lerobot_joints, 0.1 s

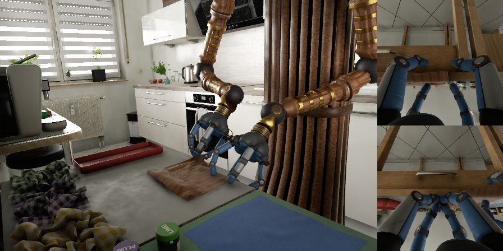R joints -86 -34 21 115 -33 -69 35, 451 -89 785, 70 -1 -71, 51 70 50, 9, tips 0 -15 177, 13 0 176, 0 14 175, -8 0 173. L joints -10 -30 -14 107 -41 -34 -1, 477 101 751, 77 -1 -64, -44 71 -54, 85, tips 0 52 179, 52 0 179, 0 -52 179, -52 0 179. Torso joints 493. Base. Camera 1007 630 1100, -58 -79 -22, -80 60 -5
{"right_j1.pos": -86.2, "right_j2.pos": -34.1, "right_j3.pos": 20.8, "right_j4.pos": 115.0, "right_j5.pos": -33.0, "right_j6.pos": -69.2, "right_j7.pos": 34.5, "right_grip.pos": 5, "right_thumb_x.pos": 0.0, "right_thumb_y.pos": -14.6, "right_thumb_z.pos": 176.9, "right_index_x.pos": 12.6, "right_index_y.pos": 0.3, "right_index_z.pos": 175.7, "right_middle_x.pos": -0.5, "right_middle_y.pos": 14.0, "right_middle_z.pos": 174.8, "right_ring_x.pos": -7.7, "right_ring_y.pos": 0.4, "right_ring_z.pos": 173.1, "left_j1.pos": -9.5, "left_j2.pos": -29.9, "left_j3.pos": -14.4, "left_j4.pos": 106.5, "left_j5.pos": -40.9, "left_j6.pos": -33.7, "left_j7.pos": -1.3, "left_grip.pos": 43, "left_thumb_x.pos": 0.0, "left_thumb_y.pos": 52.3, "left_thumb_z.pos": 178.8, "left_index_x.pos": 51.8, "left_index_y.pos": -0.2, "left_index_z.pos": 178.7, "left_middle_x.pos": -0.2, "left_middle_y.pos": -51.9, "left_middle_z.pos": 178.6, "left_ring_x.pos": -52.2, "left_ring_y.pos": -0.3, "left_ring_z.pos": 178.7, "t1.pos": 493.1, "forward.pos": 0.0, "left.pos": 0.0, "turn_left.pos": 0.0}

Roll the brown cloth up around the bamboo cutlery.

{"right_j1.pos": -86.2, "right_j2.pos": -34.1, "right_j3.pos": 20.8, "right_j4.pos": 115.0, "right_j5.pos": -33.0, "right_j6.pos": -69.2, "right_j7.pos": 34.5, "right_grip.pos": 0, "right_thumb_x.pos": 0.0, "right_thumb_y.pos": -6.8, "right_thumb_z.pos": 172.5, "right_index_x.pos": 0.5, "right_index_y.pos": 0.4, "right_index_z.pos": 168.6, "right_middle_x.pos": 0.2, "right_middle_y.pos": 5.1, "right_middle_z.pos": 169.3, "right_ring_x.pos": -1.5, "right_ring_y.pos": 0.2, "right_ring_z.pos": 170.0, "left_j1.pos": -9.4, "left_j2.pos": -29.9, "left_j3.pos": -14.5, "left_j4.pos": 106.5, "left_j5.pos": -40.9, "left_j6.pos": -33.8, "left_j7.pos": -1.3, "left_grip.pos": 42, "left_thumb_x.pos": 0.0, "left_thumb_y.pos": 49.3, "left_thumb_z.pos": 178.8, "left_index_x.pos": 48.8, "left_index_y.pos": -0.2, "left_index_z.pos": 178.7, "left_middle_x.pos": -0.2, "left_middle_y.pos": -49.9, "left_middle_z.pos": 178.6, "left_ring_x.pos": -49.2, "left_ring_y.pos": -0.3, "left_ring_z.pos": 178.7, "t1.pos": 493.1, "forward.pos": -0.1, "left.pos": 0.0, "turn_left.pos": 0.0}
